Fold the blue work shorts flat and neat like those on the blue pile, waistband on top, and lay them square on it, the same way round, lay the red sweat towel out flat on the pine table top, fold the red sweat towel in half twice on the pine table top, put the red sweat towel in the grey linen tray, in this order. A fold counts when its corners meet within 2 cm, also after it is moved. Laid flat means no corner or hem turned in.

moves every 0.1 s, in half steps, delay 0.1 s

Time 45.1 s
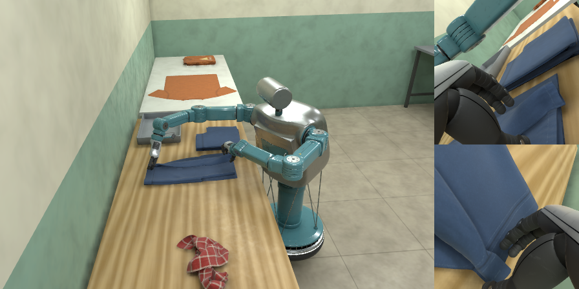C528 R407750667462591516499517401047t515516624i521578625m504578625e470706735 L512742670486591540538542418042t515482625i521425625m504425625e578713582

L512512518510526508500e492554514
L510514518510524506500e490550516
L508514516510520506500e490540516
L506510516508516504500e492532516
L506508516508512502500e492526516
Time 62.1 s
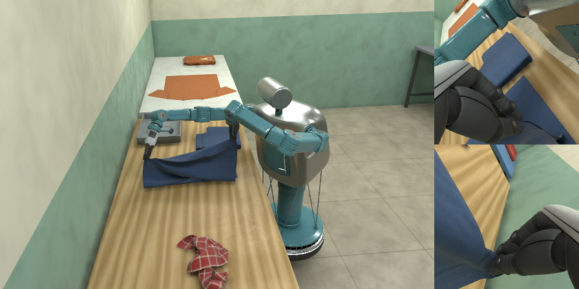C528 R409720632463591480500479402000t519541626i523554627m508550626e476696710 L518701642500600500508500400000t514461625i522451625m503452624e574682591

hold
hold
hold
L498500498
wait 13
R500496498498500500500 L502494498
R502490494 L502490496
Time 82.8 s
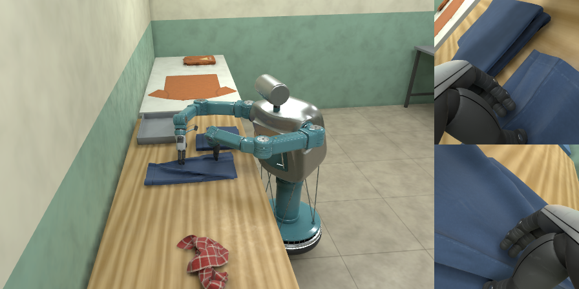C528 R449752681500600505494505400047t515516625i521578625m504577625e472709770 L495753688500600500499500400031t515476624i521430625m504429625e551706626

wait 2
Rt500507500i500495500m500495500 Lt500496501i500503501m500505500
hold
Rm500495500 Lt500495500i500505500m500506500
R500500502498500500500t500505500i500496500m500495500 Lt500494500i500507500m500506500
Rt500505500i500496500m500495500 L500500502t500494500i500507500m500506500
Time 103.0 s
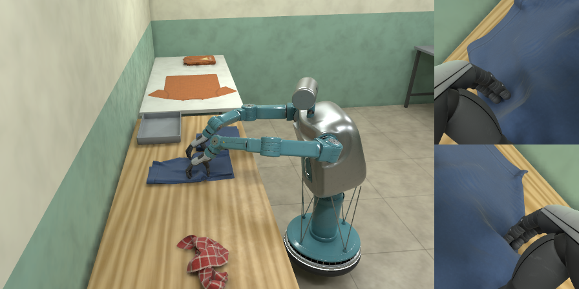C528 R469754691499600500400500493070t515505624i521588625m504592625e545710745 L472753643499600500600501507074t515497624i521412626m504405625e557693603

Rt500507500i500494500m500495500 Li500504500m500505500
Rm500495500 Lt500495500m500505500
Rt500506500i500494500m500495500 Lt500494500i500504500m500505500
Rm500495500 Li500504500m500505500
Rt500505500i500495500m500495500 Lt500494500i500504500m500505500
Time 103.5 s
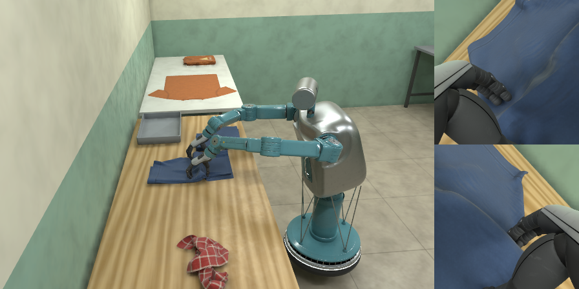C528 R469754691500600500400500493059t515511624i521582625m504586625e545710745 L472753643499600500600501507067t515493624i521415626m504409625e557693603

Rt500505500i500495500m500495500 Lt500494500i500505500m500505500
Ri500495500m500495500 Lm500505500
Rt500505500i500495500m500495500 Lt500495500i500505500m500505500
Ri500495500m500495500 Lt500495500i500505500m500505500
Rt500505500i500495500m500495500 Li500505500m500505500
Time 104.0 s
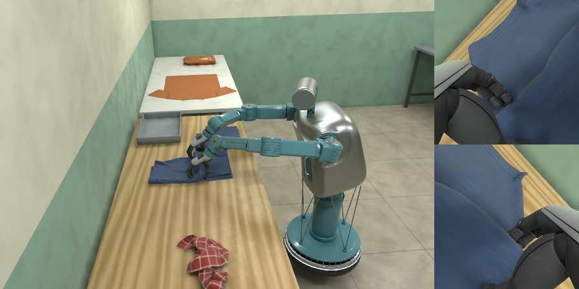C528 R469754691500600500400500493049t515514624i521577625m504580625e545710745 L472753643499600500600501507058t515490624i521420626m504413625e557693603

Ri500495500m500495500 Lt500495500i500505500m500505500
Rt500504500i500495500m500496500 Li500505500m500505500
Rt500504500i500495500m500496500 Lt501495500i500505500m500505500
Rt500504500i500495500m500496500 Li500505500m500505500
Rt500504500i500495500m500496500 Lt501495500i500506500m500505500
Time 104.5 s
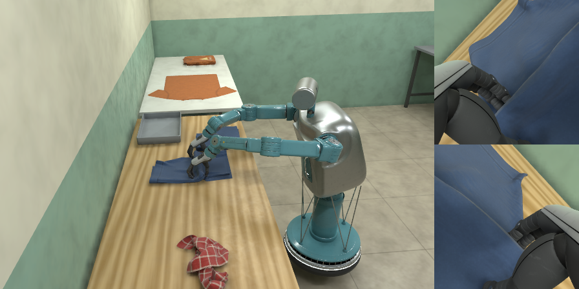C528 R469754691500600500400500493040t515517624i522571626m504574625e545710745 L472753643499600500600501507050t515487624i521425626m504419625e557693603

Rt500505500i500495500m500496500 Li500506500m500505500
Ri500494500m500496500 Lt500495500i500506499m500505500
Rt500505500i500494500m500496500 Li500506499m500505500
Rt500505500i500494500m500496500 Lt500495500i500506500m500505500
Rt500505500i500493499m500496500 Lm500505500
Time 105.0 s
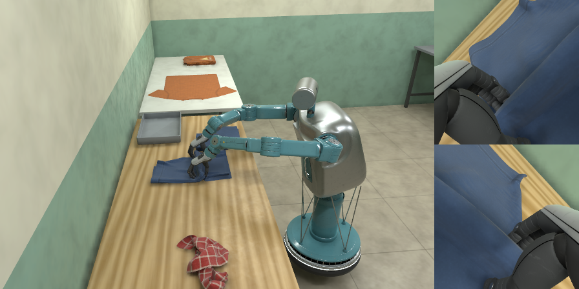C528 R469754691500600500400500493030t515521624i522564626m504568625e545710745 L472753643499600500600501507041t515484624i521431625m504425625e557693603

Rt500505500i500493499m500496500 Lt500495500i500505500m500504500
Rt500506500i499493500m500496501 Lt500495500i500506500m500505500
Rt500506500m500496500 Lt501494500i500506500m500505500
Rt500507500i500493500m500495500 Li500506500m500505500
Rt500507500i500492499m500495500 Lt501494500i500507499m500505500
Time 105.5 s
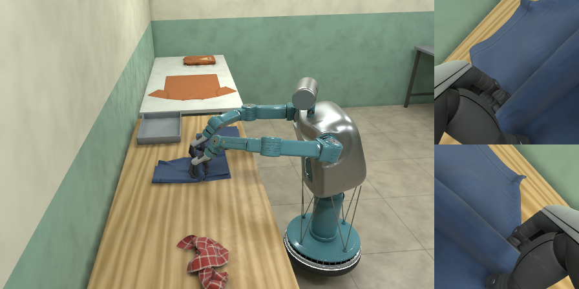C528 R469754691500600500400500493019t515526625i521557626m504562625e545710745 L472753643499600500600501507031t515480625i522437626m504431625e557693603

Rt500507500i500492499m500495500 Lt500494500i500508499m500505500
Rt500508499i500492498m500495500 Lt500493500i500507499m500505500
Rt500504499i500493498m500494500 Lt500493499i499507499m500505500
Ri500497499m500494500 Lt500492499i499502499m500505500
Rm500493499 Lt501497500m500505500
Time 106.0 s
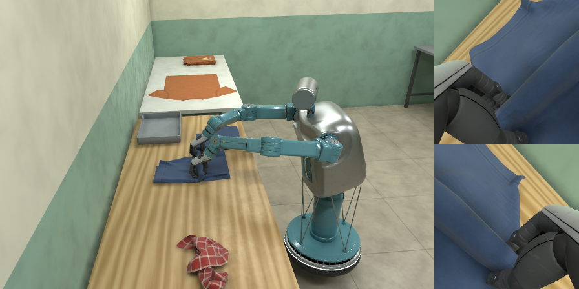C528 R469754691500600500400500493010t515529625i522551626m504556626e545710745 L472753643499600500600501507020t514476625i521444626m504438625e557693603

Rm500493499 Lm500505500
Rt500507499i499496499m500497499 Lt501499500m500506500
Rt501519495i498489496m501494497 Lm500506499
Rt503530490i497481492m501491495 Lt500495499m500502499
Rt503533486i497478489m501488493 Lt501483496i500507497m500504497
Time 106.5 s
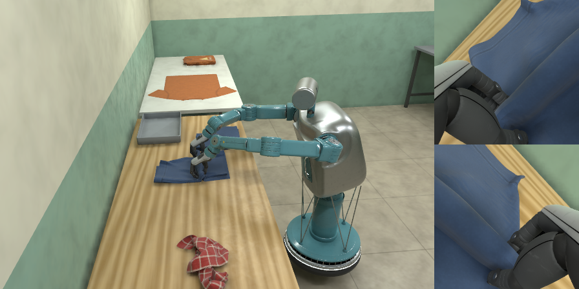C528 R469754691499600500400499493005t515531625i521550626m504553626e545710745 L472753643499600500600501507017t515475625i521444625m504443626e557693603

Rt504533486i497478489 Lt503473491i499514494m500508496
Lt504469488i499517492m501510495
Lt503475490
Li499516493
hold
Lt502476491i498517493m500508497
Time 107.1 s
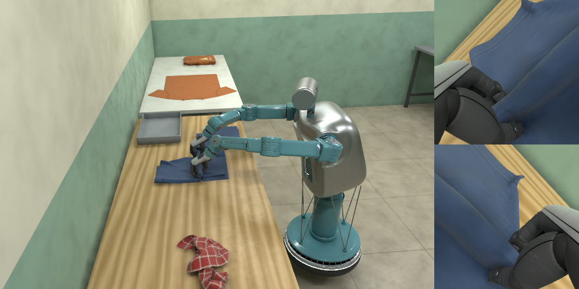C528 R469754691500600500400500493004t515533625i522550626m505552625e545710745 L472753642499600500600501507004t516465622i522446624m505445624e557693603

Lt502476490m500509496
Lt502475490i497518492
Lm500510496
hold
Li499519492
